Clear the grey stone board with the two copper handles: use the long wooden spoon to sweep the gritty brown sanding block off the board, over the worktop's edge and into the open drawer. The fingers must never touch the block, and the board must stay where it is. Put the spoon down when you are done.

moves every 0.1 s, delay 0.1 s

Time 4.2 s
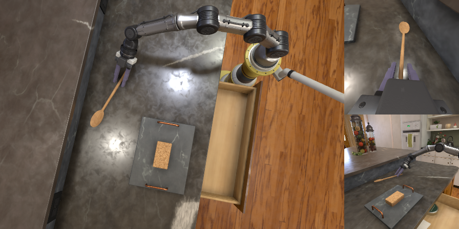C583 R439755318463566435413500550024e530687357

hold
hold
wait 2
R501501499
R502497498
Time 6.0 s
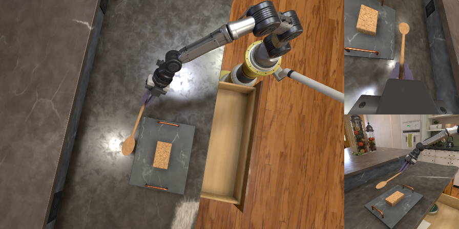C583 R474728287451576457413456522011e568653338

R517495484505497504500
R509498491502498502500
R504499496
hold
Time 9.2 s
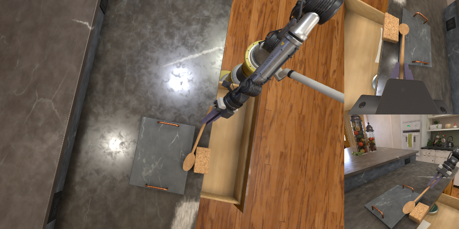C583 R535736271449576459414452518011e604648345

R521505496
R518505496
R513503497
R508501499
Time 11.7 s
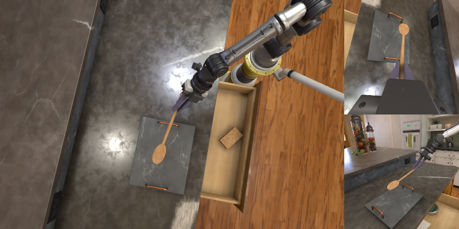C583 R496716284452575455412459525011e586646343

R445510525491504495500
R447511526490505495500
R448511528490505495500
R450511529490505495500
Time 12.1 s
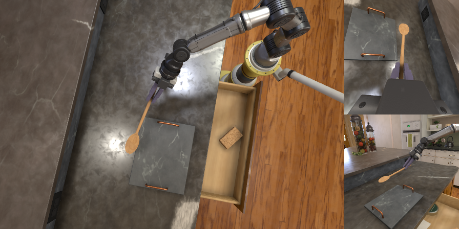C583 R473721295455572448411470535011e566654344

R452511530490505495500
R456515530491505496500
R461520528491505497500
R469528524493504497500
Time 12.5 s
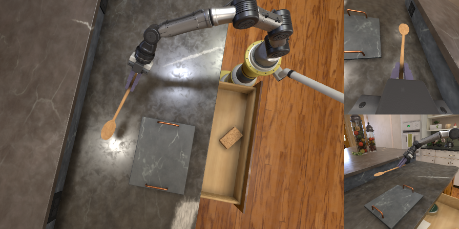C583 R452727308456568441412483545011e548666351

R476535520495502498500
R481539515497502499500
R484539512498502499500
R488534509
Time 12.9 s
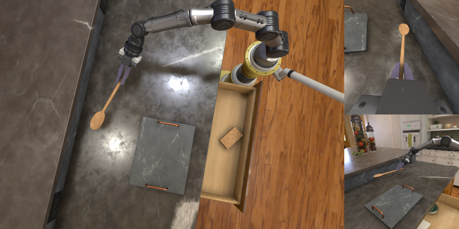C583 R442742316456565438414489549011e537679355

R492528506499500500500
R496519503
R498512501
R499506501
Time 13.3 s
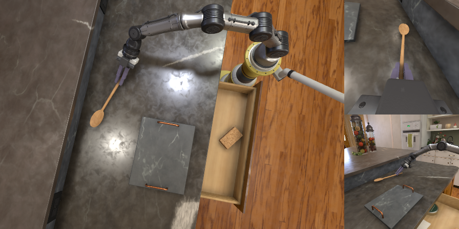C583 R439753318456564437414490549011e534685356

R500503500
R500501500
hold
hold
hold
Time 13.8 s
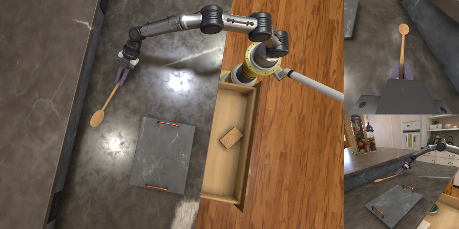C583 R439754319456564437414490549011e533685356

R500500500500500500521
hold
hold
hold
R501498500500500500508
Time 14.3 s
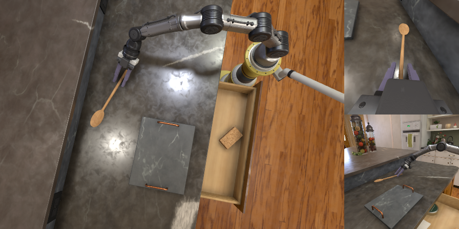C583 R439754319456564437414490549032e533685356

R501494501
R503486503500500500540
R507475505
R513466507
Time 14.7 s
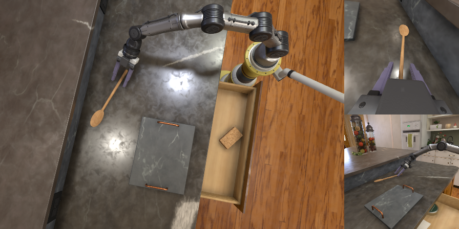C583 R440750319456564437414489549061e536681357

R521461509
R526461509
R528462509
R523469507
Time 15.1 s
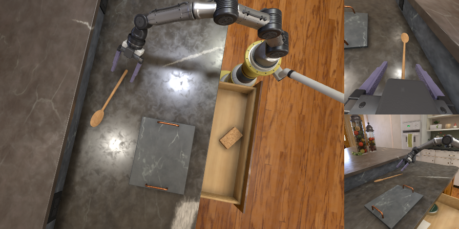C583 R449733323456564437414489549080e548668358

R515480505
R508491503
R503496501
hold
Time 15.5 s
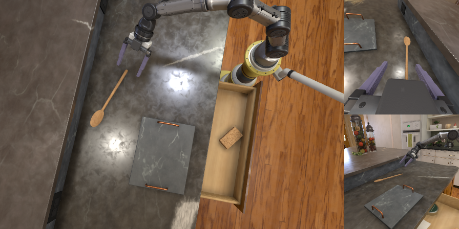C583 R455725325456564437414489549080e552663359

hold
hold
hold
hold
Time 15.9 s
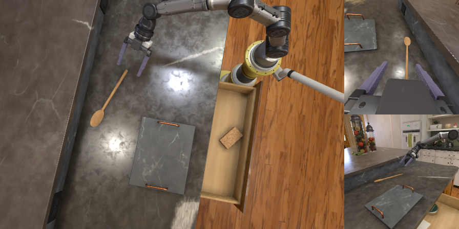C583 R455725325456564437414490549080e552663359

hold
hold
hold
hold
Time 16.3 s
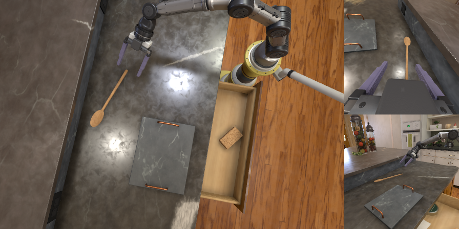C583 R455725325456564437414490549080e552663359

done
